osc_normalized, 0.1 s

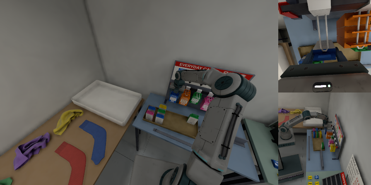R 665 -14 217, 9 -1 -100, -24 -97 -1, 65. Base. Camera 5 166 816, 72 14 -68, 20 -98 0

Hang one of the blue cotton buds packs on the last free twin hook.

[0.028, -0.014, 0.001, 0.000, 0.000, 0.000, -0.12, 0.000, 0.000, 0.000]
